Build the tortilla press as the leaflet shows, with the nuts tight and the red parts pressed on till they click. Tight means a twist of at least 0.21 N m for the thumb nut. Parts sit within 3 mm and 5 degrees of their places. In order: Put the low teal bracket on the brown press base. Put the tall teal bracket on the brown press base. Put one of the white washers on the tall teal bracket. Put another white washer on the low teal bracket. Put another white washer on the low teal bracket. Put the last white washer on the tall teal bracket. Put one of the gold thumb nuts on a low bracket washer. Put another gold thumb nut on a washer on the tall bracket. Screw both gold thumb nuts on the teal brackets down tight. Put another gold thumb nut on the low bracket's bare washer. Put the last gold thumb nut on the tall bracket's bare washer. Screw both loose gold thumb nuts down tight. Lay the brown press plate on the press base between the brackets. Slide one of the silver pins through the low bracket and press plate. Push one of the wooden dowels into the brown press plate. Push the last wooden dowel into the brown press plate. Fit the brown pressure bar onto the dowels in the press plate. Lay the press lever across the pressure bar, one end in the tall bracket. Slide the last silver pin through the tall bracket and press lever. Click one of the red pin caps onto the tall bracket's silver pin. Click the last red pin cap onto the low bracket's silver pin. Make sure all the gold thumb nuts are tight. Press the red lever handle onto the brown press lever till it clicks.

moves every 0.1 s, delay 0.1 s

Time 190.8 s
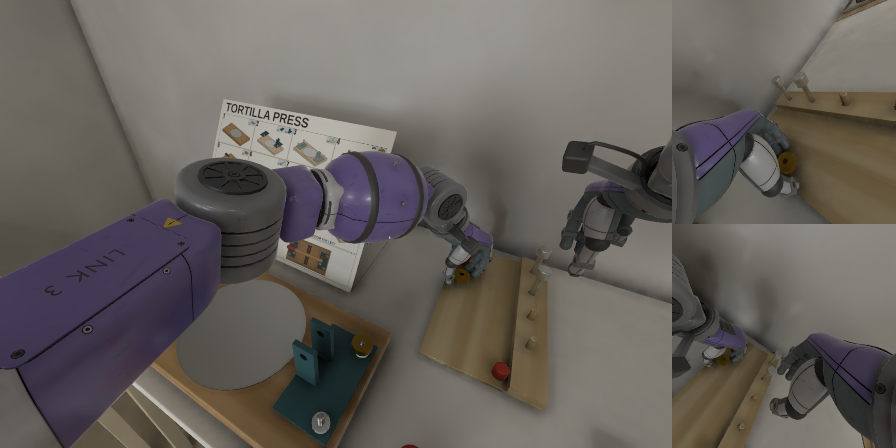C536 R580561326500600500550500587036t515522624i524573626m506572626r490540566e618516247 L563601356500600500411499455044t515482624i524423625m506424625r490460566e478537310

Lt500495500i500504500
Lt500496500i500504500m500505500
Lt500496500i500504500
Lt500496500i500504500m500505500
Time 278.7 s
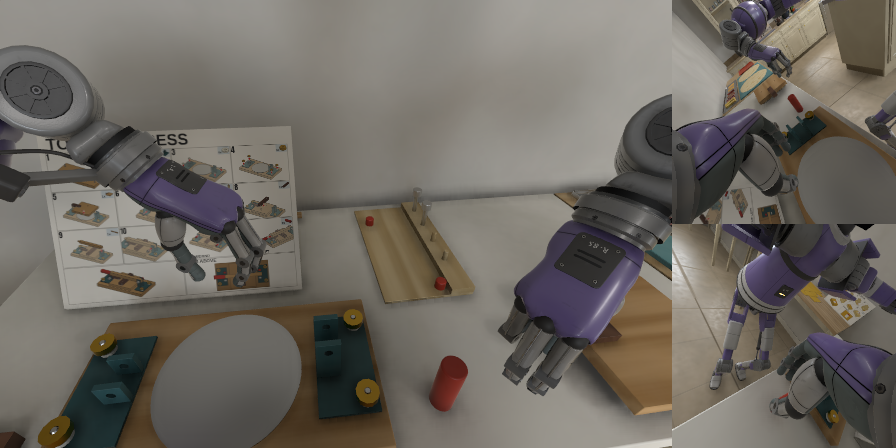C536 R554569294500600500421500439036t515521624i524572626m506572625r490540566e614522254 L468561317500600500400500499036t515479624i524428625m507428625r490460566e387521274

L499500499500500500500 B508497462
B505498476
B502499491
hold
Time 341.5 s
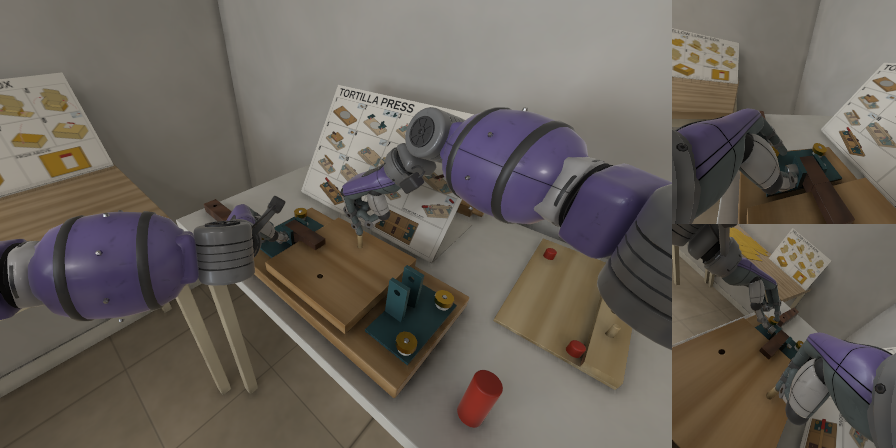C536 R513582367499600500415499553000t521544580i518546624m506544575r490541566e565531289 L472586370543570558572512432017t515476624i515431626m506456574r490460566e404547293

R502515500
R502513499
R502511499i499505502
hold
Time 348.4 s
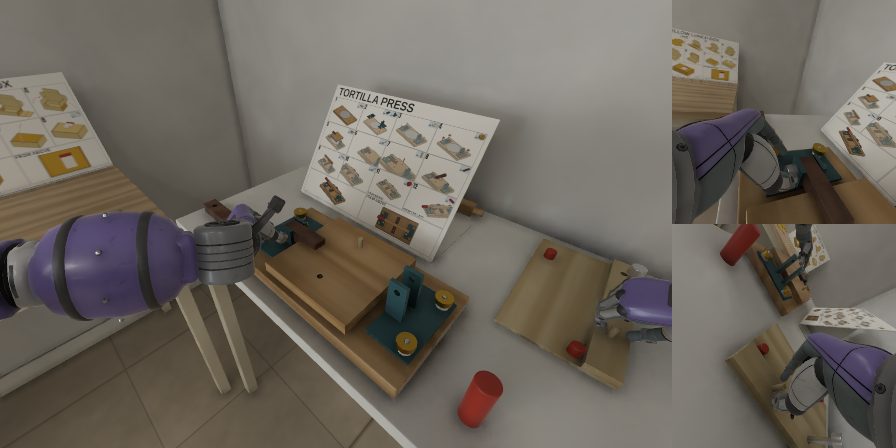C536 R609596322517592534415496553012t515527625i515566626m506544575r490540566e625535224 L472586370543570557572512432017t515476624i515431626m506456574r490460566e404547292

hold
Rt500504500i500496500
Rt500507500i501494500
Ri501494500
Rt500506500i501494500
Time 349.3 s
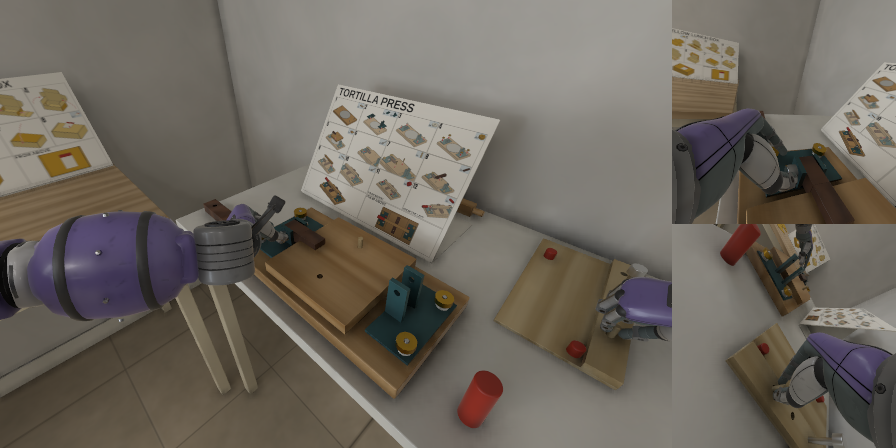C536 R609596322517592534415496553000t515536625i516557627m506544574r490540566e625535224 L472586370543570557572512432017t515476624i515431626m506456574r490460566e404547292

Rt501511495i502489495m500500497r500500497
Rt501514495i502487495
Rt502513496m500500497r500500497
Rt502511497i502490497m500500497r500500497
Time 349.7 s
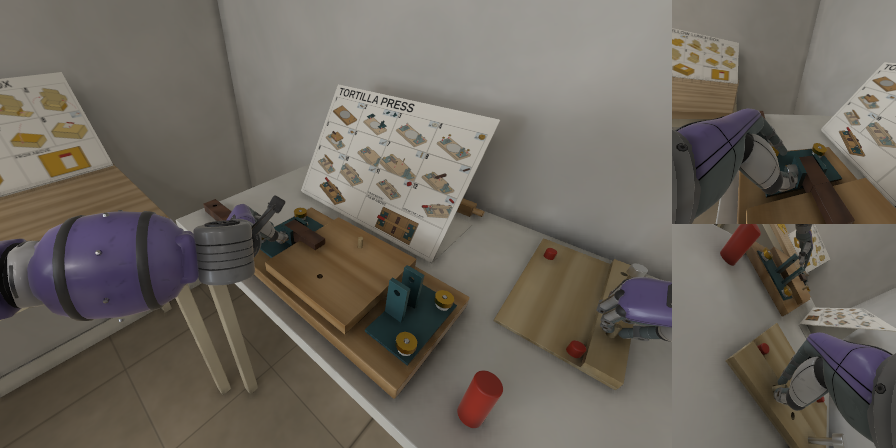C536 R609596322517593534415496553000t515536624i516556625m506544572r490540563e625535224 L472586370543570557572512432017t515476624i515431626m506456574r490460566e404547292

Rt502507498i501494498m500500497
Rt501505499i501495499m500500497r500500497
Ri500495498m500500497
R500499500m500500497r500501498 L500499500
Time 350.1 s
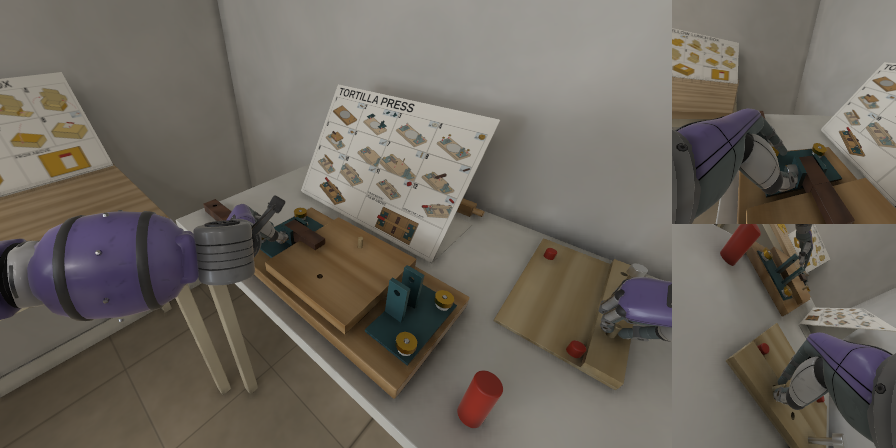C536 R609596322517593534415496553000t515536624i516556626m506544568r490540560e625535224 L472586370543570557572512432017t515476624i515431626m506456574r490460566e404547292

R500494500 L500491500
R499488500 L500480500
R498482500 L500470500e498488501
R495477501 L500466500e497485501
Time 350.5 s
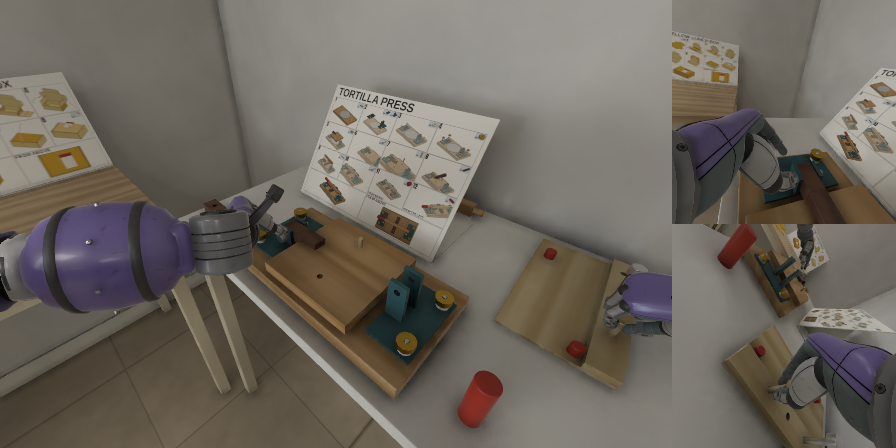C536 R609593322517593534415496553000t515536624i516556625m506544566r490541559e626535223 L472581370543570557572512432017t515476624i515431626m506456574r490460566e403546292

R482470503 L500469500e499486502
R468466506 L500477500
R455465509 L499486501
R447470511e496488522
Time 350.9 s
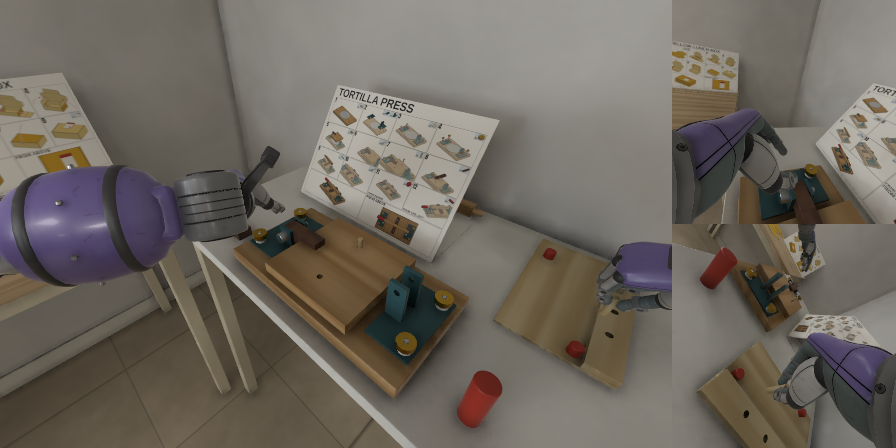C536 R599579324517592534416496553000t515536624i516556625m506544566r490541559e626531224 L472569370543570558572512432017t515476624i515431626m506456574r490460566e402540293

R443476512e494487527 L500500500
R440479513e491488533
R440484513e489491535
R439487513499500501500e485490539
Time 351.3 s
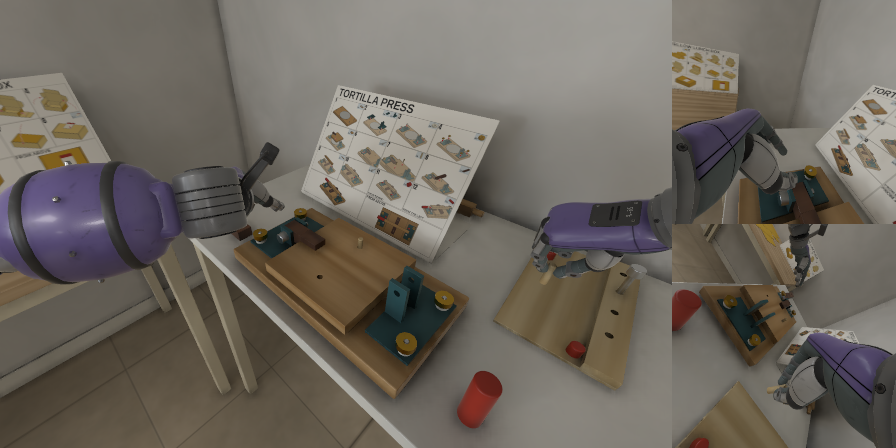C536 R574569329517592534415496553000t515536624i516556625m506544566r490541559e623526235 L472568370543570557572512432017t515476624i515431626m506456574r490460566e402540293

R437489513e480489543
R439491512e477489541
R440494512e473493542
R438495513e469494542
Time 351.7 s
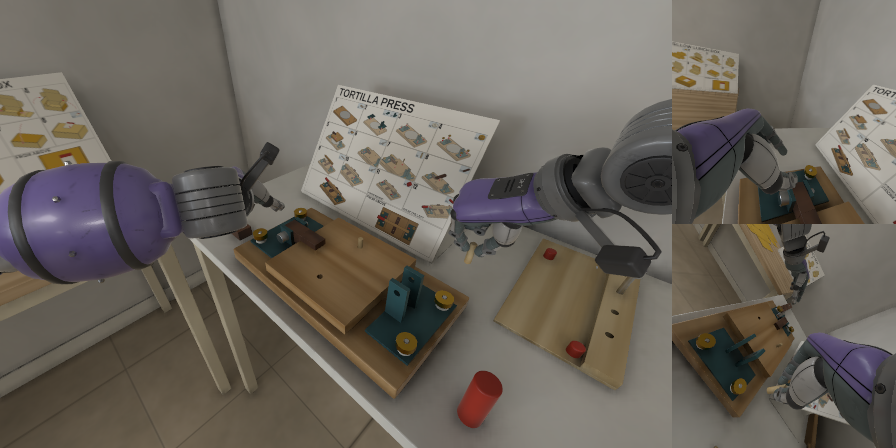C536 R547564335517593533415496553000t515536624i516556625m506544566r490541559e615522253 L472568370543570558572512432017t515476624i515431626m506456574r490460566e402540293

R439500513t502507498e464496541 L500501500
R437500514e459495540
R438507513t502508498i501493498m500500499r500501499e456499537
R440512512t502509497i502492497m500501498e453504534
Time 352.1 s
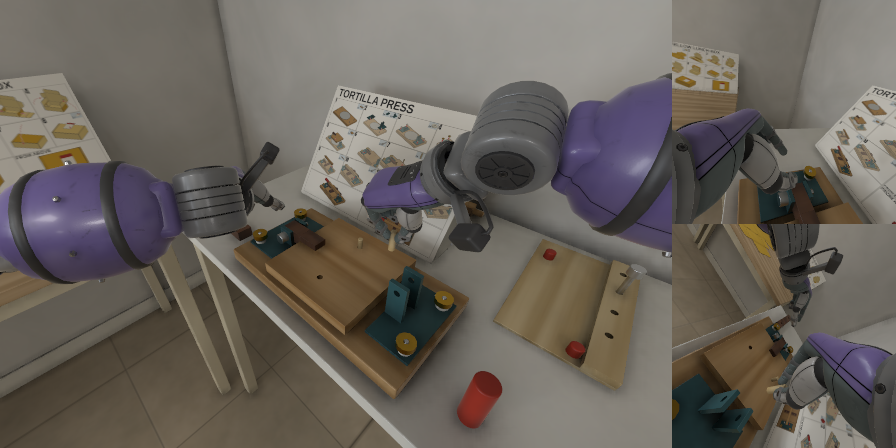C536 R516565341517593533415496553000t515536624i516556625m506544566r490542558e594519275 L472569370543570557572512432017t515476624i515431626m506456574r490460566e402540293

R444518512500499501500t502511497i502490497r500501498e455508528
R452526510t502512496i502489496m500501498
R468531507i501488496
R486531503t502512496
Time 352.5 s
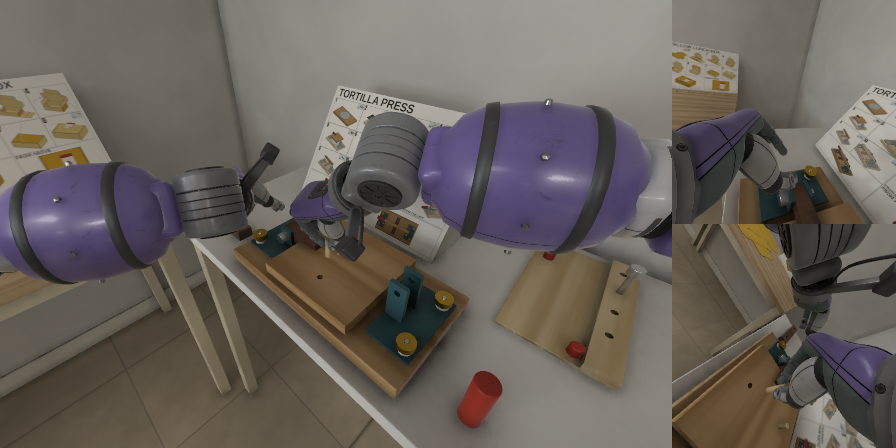C536 R497574345516593532415496553000t516537624i517556626m506545564r490543557e579522284 L472569370543570558572512432017t515476624i515431626m506456574r490460566e402540293

R497519501
Rt501508497i501492497r499501499
Rt501505498i501495498r499500500
Rm500499501r500500501
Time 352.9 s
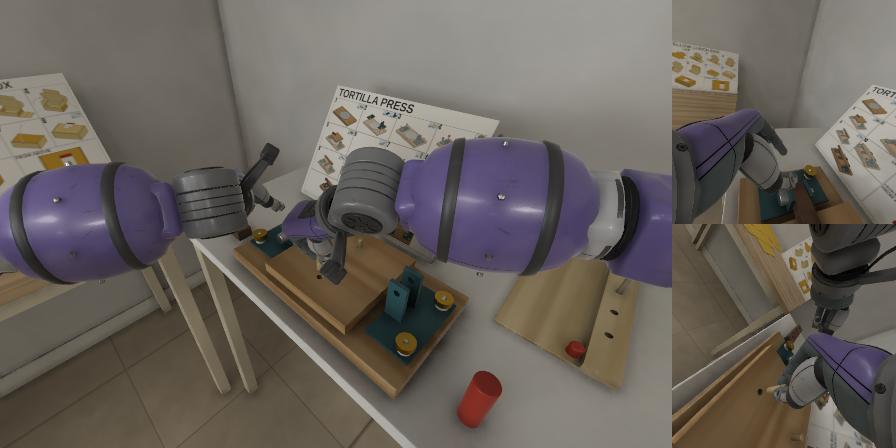C536 R495580345516593533415496553000t515537624i516556625m507545563r490543556e575528286 L472569370543570557572512432017t515476624i515431626m506456574r490460566e402540293

R500501500m500499502r500499502
R500506497499500500500
R500511495498500500500
R500510498
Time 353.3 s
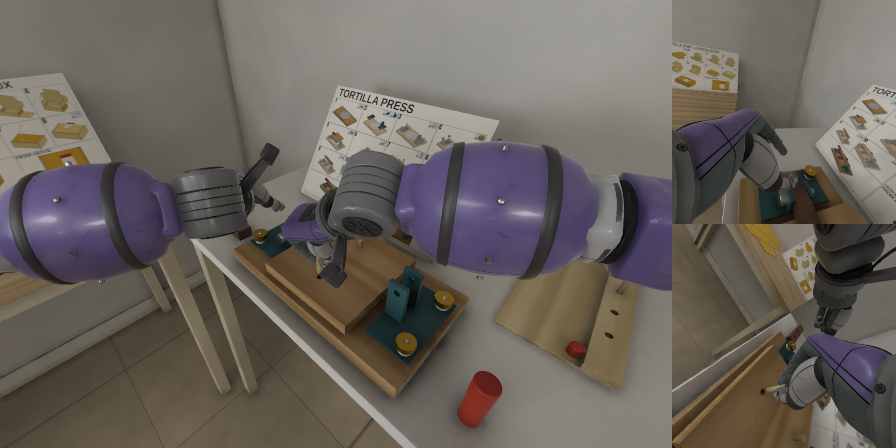C536 R495583344515594531415496553000t515536624i516556625m507544565r490542558e575529286 L472569370543570557572512432017t515476624i515431626m506456574r490460566e402540293

R500506502
R500504503
R499503503
hold
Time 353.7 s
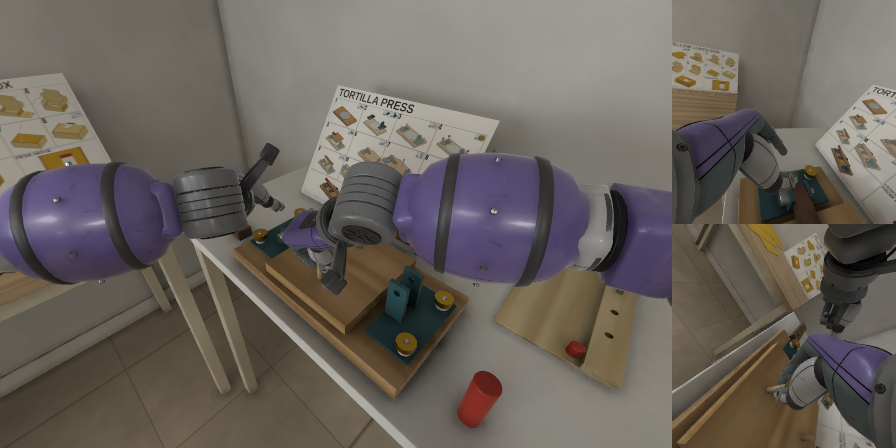C536 R495585345515594531415497553000t515536624i516556625m507544565r489542558e575530286 L472569370543570557572512432017t515476624i515431626m506456574r490460566e402540293

R500501500
hold
hold
hold
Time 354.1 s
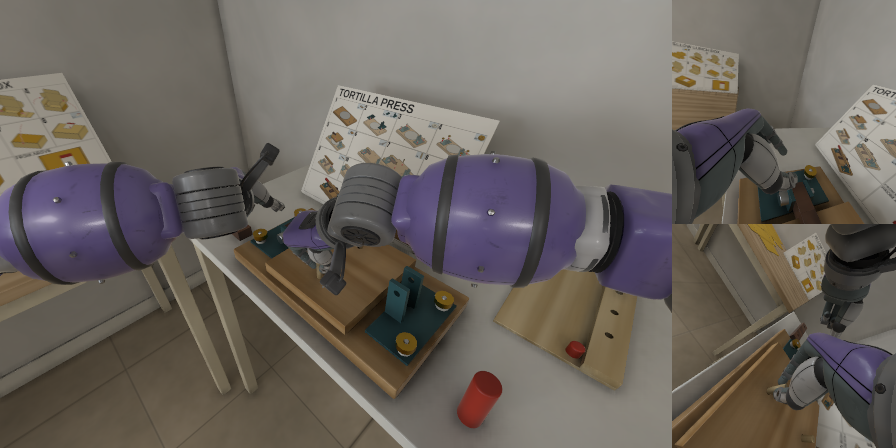C536 R494585345515594531415497553000t515537624i516556625m507544565r489542558e575531286 L472569370543570557572512432017t515476624i515431626m506456574r490460566e402540293

R500501500
R500502500
hold
Ri501494498m500500501r500500501
Rt501507498i501493498
Rt501509498i501491497m500500499r500500499
Rt501507498i501493498
Rt500502499i500498499m500500499r500500499
Rt500499500i500501500m500500501r500500501
Rt500498500i500502500
R500500500t500498500i500502500
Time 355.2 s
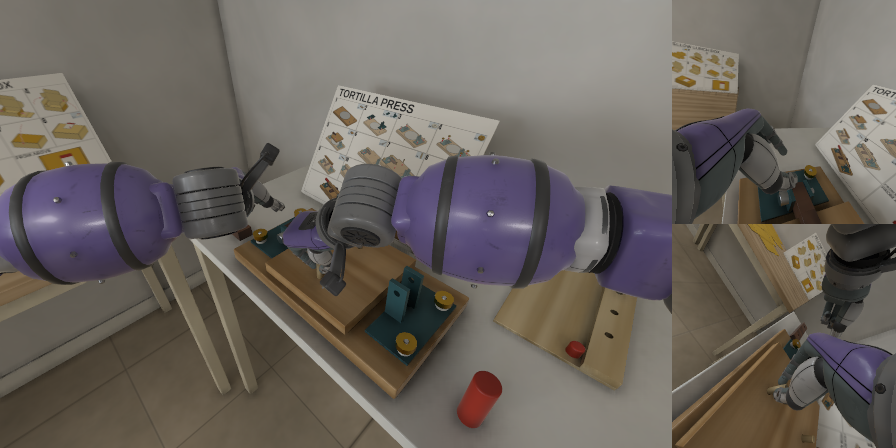C536 R494585345515594531415496553000t515536624i516557625m507544565r490542557e575531286 L472569370543570557572512432017t515476624i515431626m506456574r490460566e402540293

Rt500497500i500502500
Rt500497500i499504500
R500500500m500500502r500499502
Rt500498500i499503500r500499504
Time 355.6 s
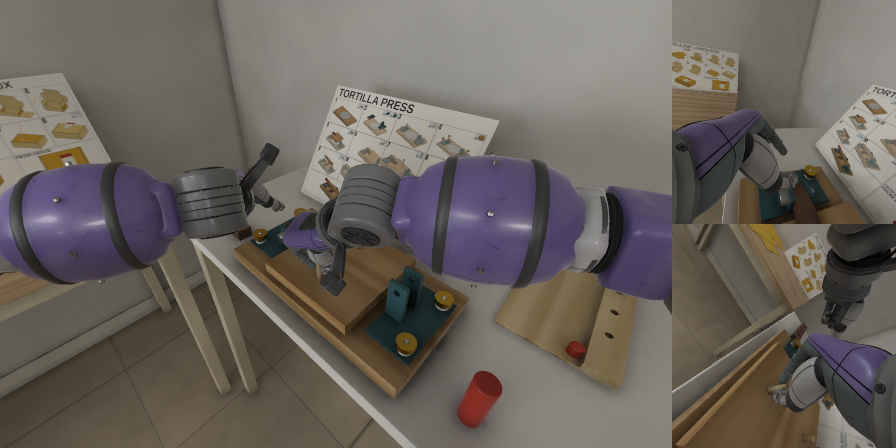C536 R494585345515594531415497553004t515533624i516559625m507545566r489542558e575531286 L472569370543570557572512432017t515476624i515431626m506456574r490460566e402540293

Ri500502500m500500502r500499505
Rm500500502r500499505
R500498500t500499500
R501495501498501501500m500500502
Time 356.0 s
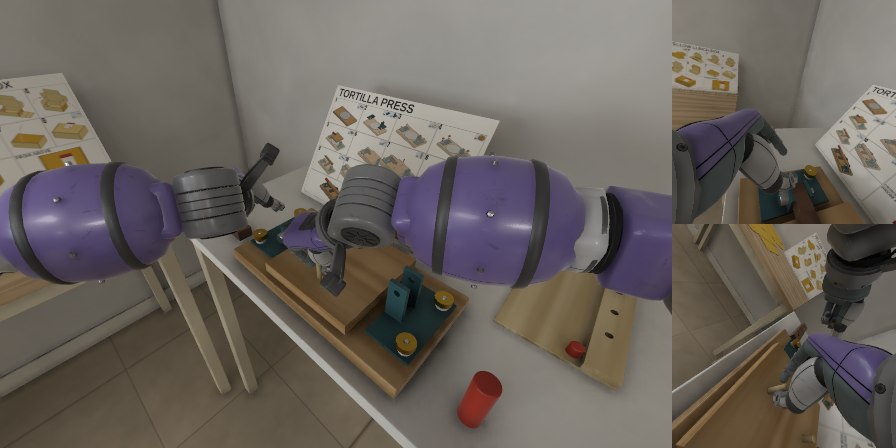C536 R494585345515594531415497553007t515531624i516563625m507544569r490541564e575531286 L472569370543570557572512432017t515476624i515431626m506456574r490460566e402540293

R502485503490500504500m499500502r500500501
R503478505482500509500
R502481506480500511500m500500502
R502490505482499510500m500500502
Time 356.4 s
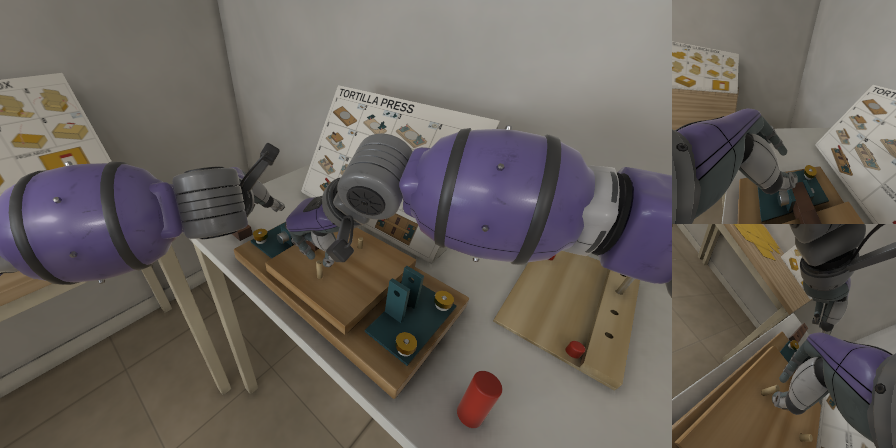C536 R495579346507599513416499554008t515531624i516563625m506544571r490540566e574529286 L472569370543570558572512432017t515476624i515431626m506456574r490460566e402540293

R501496503489499506500m500500502e495503502
Rm500500502
hold
hold
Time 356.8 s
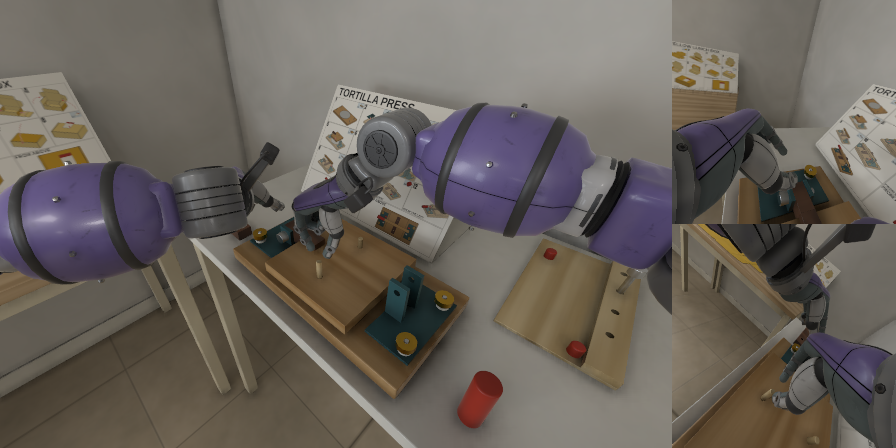C536 R495577346500600500415500553008t515531624i516563625m506544573r490540566e573529287 L472568370543570557572512432017t515476624i515431626m506456574r490460566e402540293

Ri500501500m500499501
Rt514504500i499511501m500498506r500500502
Rt538522492i500539498m498509531r500499516
Rt549540478i502561486m496552551r497525548
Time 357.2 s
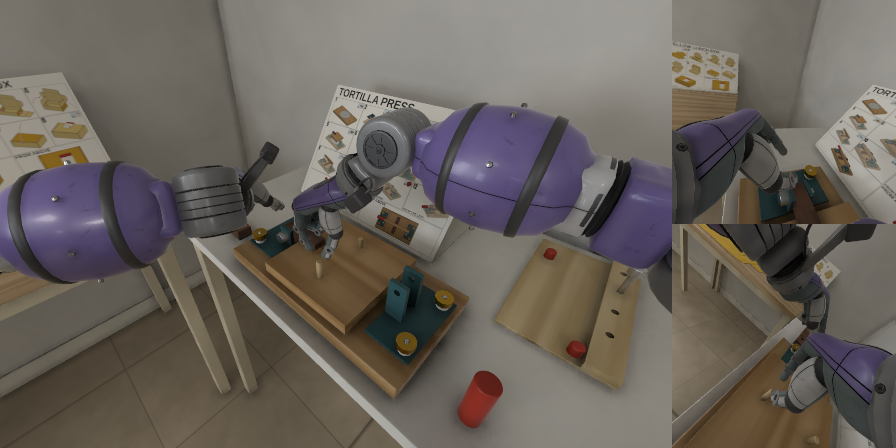C536 R495577346500600500415500553009t523532624i515569626m506543578r490540567e573529287 L472568370543570557572512432017t515476624i515431626m506456574r490460566e402540293

Rt536554462i510563474m494596531r494576547
Rt504556456i509541476m500594500r493598518
Rt492536469i509520484r496576488
Rt493514488i504504496
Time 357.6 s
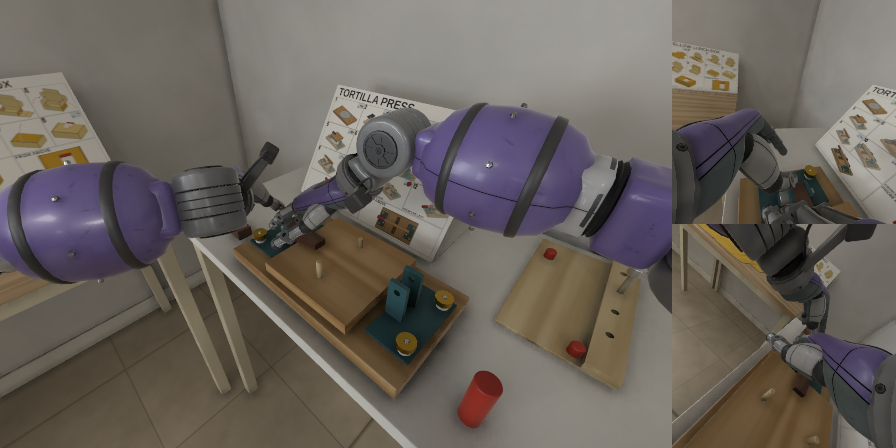C536 R495577346500600500415500553029t567594580i524639602m502638615r483623615e573529287 L472568370543570557572512432017t515476624i515431626m506456574r490460566e402540293

Rt499498502i499493507m501500500r500510492
Rt498485511i491462525m499463517r500483510
Rt487472514i491431527m500415504r504429513
Rt475461508i495420515m502407469r507404480
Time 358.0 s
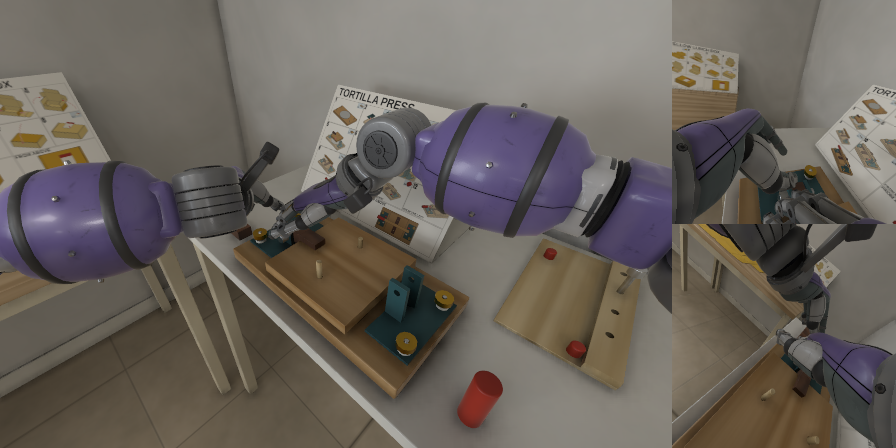C536 R495577346500600500415500553014t559593583i520620617m503625621r483629611e573529287 L472568370543570557572512432017t515475624i515431626m506456574r490460566e402540293

Rt467458495i499447502m503438450r506425453
Rt476470493i500476497r504469453
Rt486483494r501495477
Ri500496499m500499496r500500492
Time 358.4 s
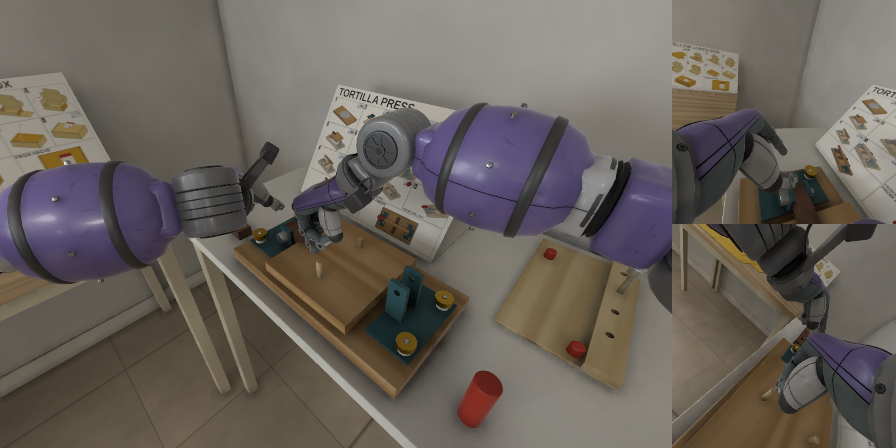C536 R495577346500600500415500553000t526548583i517554626m506544577r490540571e573529287 L472568370543570557572512432017t515475624i515431626m506456574r490460566e402540293

R500501500t497497498i501494498
R500504501m500500499
R499507501
R499509501499500500500i500498500
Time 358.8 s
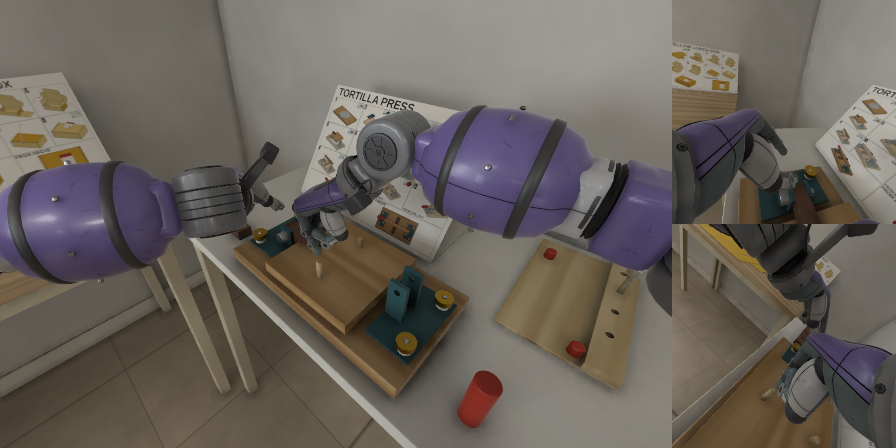C536 R495578347500600500415500553000t522544581i517548624m506543575r490540567e573530287 L472568370543570557572512432017t515475624i515431626m506456574r490460566e402540293

R499508501i500498500
R500507501
R500506500i500501500
R500505499i500501500
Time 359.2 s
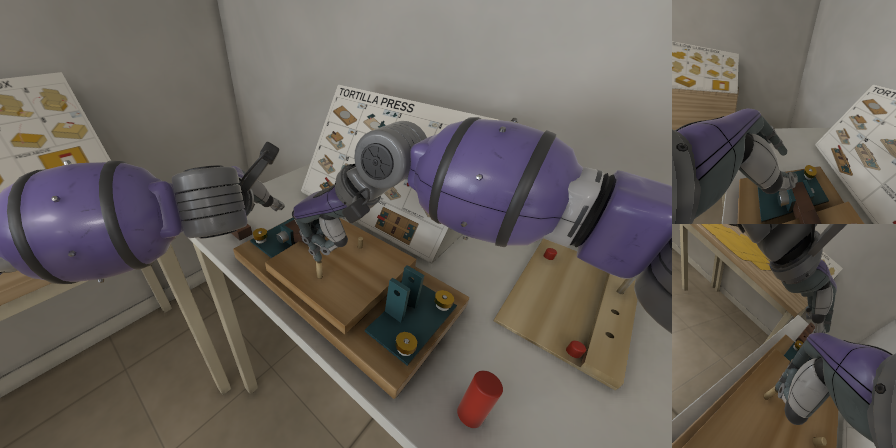C536 R495581347500600499415500553000t521544580i518546624m506543574r490540567e572532287 L472568370543570557572512432017t515475624i515431626m506456574r490460566e402540293

R501504498
R501506498
R501508499i499505502
R501510500i499506502
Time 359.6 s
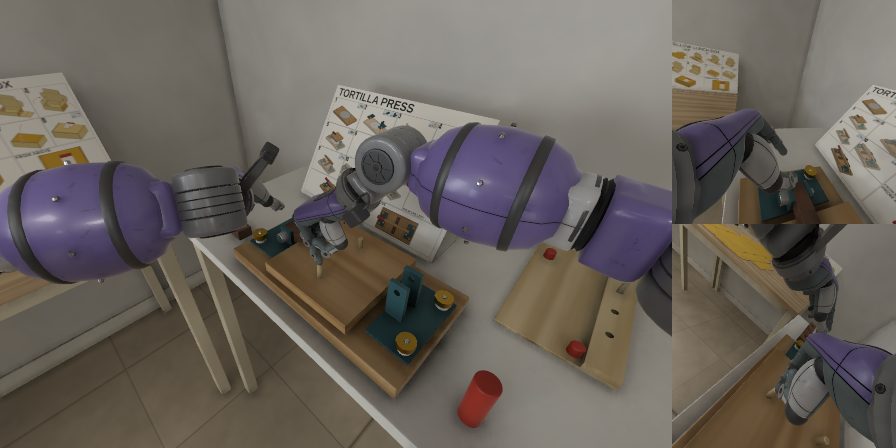C536 R495582347500600500415500553000t521543580i518544623m506543574r490540567e572533287 L472568370543570558572512432017t515475624i515431626m506456574r490460566e402540293

R501512500
R501514500i499504501
R501516499
R502518499
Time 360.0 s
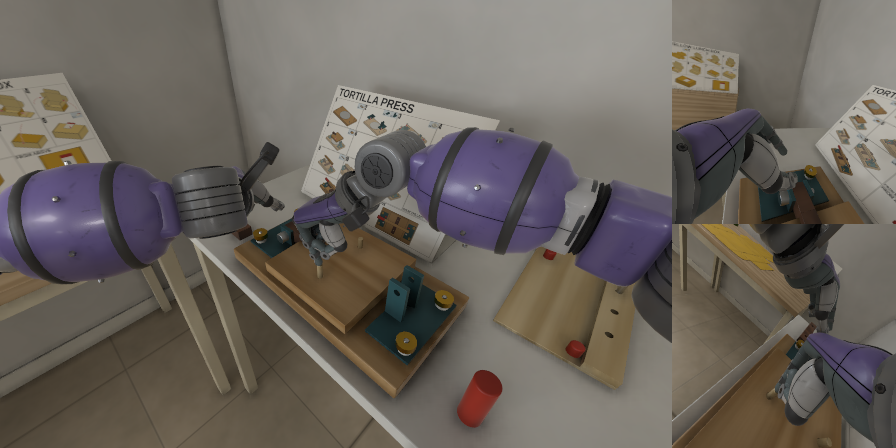C536 R494583347499600500415499553000t521543581i518543623m506543574r490540567e572534287 L472568370543570558572512432017t515475624i515431626m506456574r490460566e402540293

R502519499
Ri498507503
R503515499i498508503
Ri498508503
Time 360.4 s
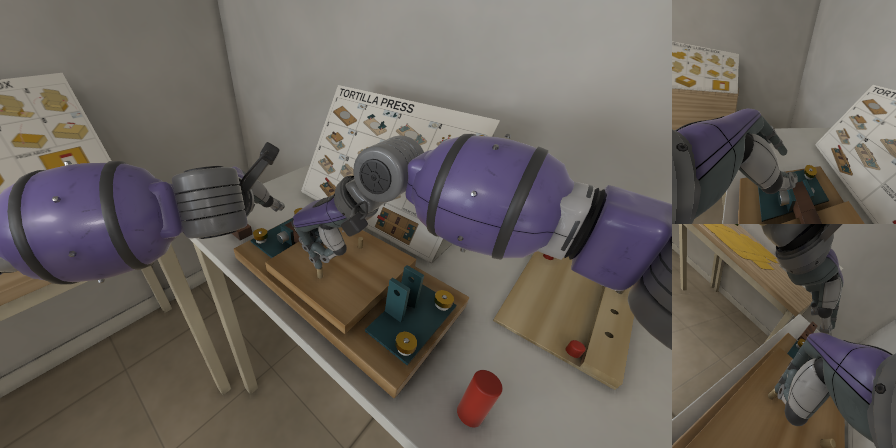C536 R494585347499600500415499553000t521543581i518543623m506543574r490540567e572535287 L472568370543570558572512432017t515475624i515431626m506456574r490460566e402540293

Ri498510503
Ri498512504
R503512499
R503505499
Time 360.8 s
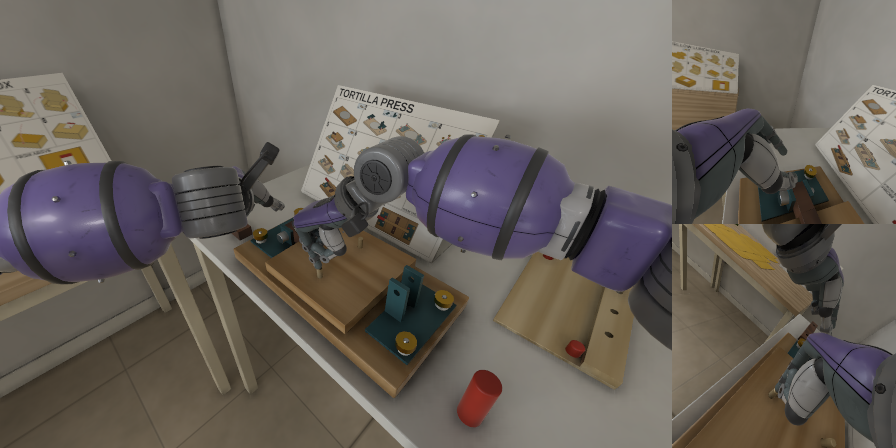C536 R494585347499600500415499553000t521544580i518544623m506543574r490540567e572535287 L472568370543570558572512432017t515475624i515431626m506456574r490460566e402540293

R502497500i498513503
R501490500e501490500
R500484500
R500483500i500498500
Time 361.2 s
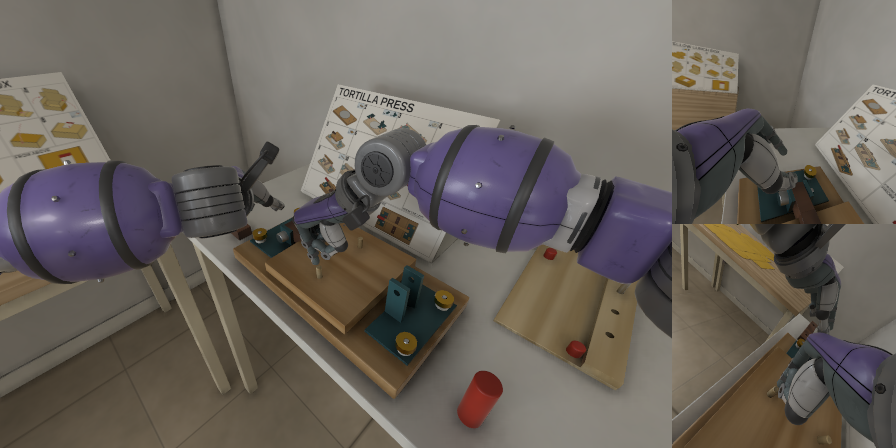C536 R495581346500600499415500553000t521544580i516553626m506543574r490540567e572531287 L472568370543570558572512432017t515475624i515431626m506456574r490460566e402540293

R500487500i501496499
R500493500i501495499
hold
hold
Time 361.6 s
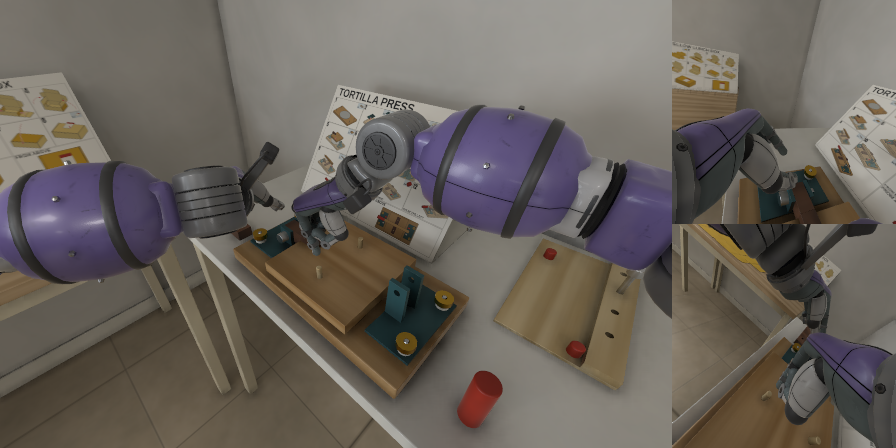C536 R495577346500600499415500553000t521544580i517548625m506543574r490540567e572530287 L472568370543570557572512432017t515475624i515431626m506456574r490460566e402540293

hold
R511498494
R524494488
R537488482
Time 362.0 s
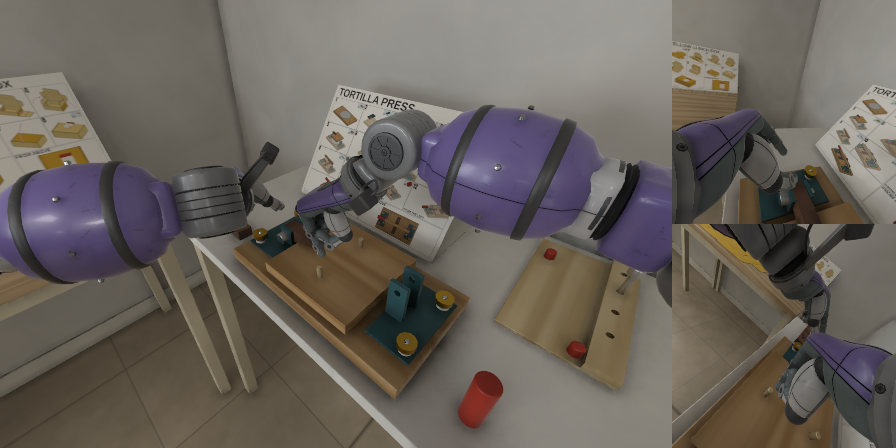C536 R498577344500600499415500553000t521544580i518546624m506543574r490540567e574530286 L472568370543570557572512432017t515475624i515431626m506456574r490460566e403540293

R544485478e543492478
R548483477e543490474
R550481475e544493469
R551482474e541493466
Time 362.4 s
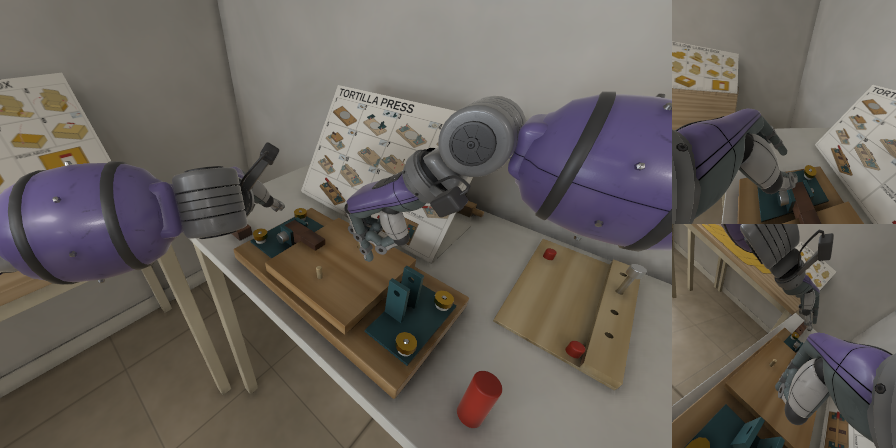C536 R520569334500600500415500553000t521544580i518546624m506543574r490540567e597526274 L472568370543570557572512432017t515475624i515431626m506456574r490460566e402540293

R552484474499500500500
R553483474
R552488473
R552489474
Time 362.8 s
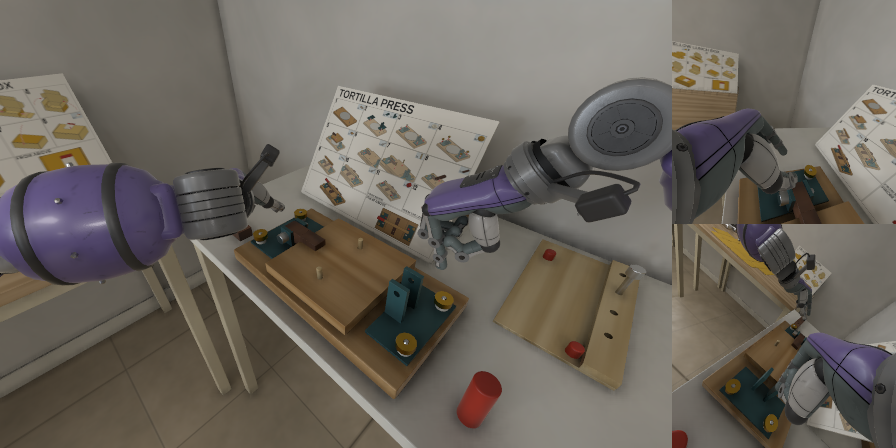C536 R540563324500600500415500553000t521544580i518546624m506543574r490540567e609526261 L472569371543570557572512432017t515475624i515431626m506456574r490460566e402540293

R553491474e525500457
R554494473e522499455
R553496473e518500455
R553498474
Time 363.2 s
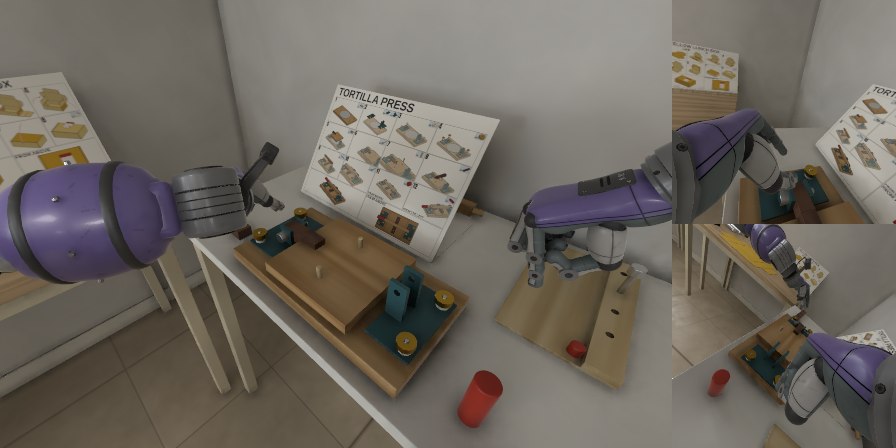C536 R563559313500600500415500553000t521544580i518546624m506543574r490540567e621525242 L472568370543570557572512432017t515475624i515431626m506456574r490460566e402540293

R554501474
R551503474
R548503476
R541503480
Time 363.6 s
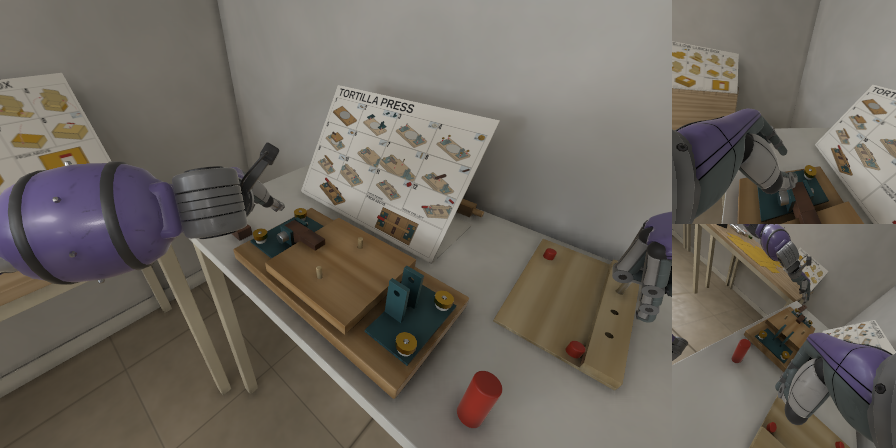C536 R586560301500600500415500553000t521544580i518546624m506543574r490540567e626527224 L472568370543570557572512432017t515475624i515431626m506456574r490460566e402540293

R530503485
R516502492
R505500498
hold
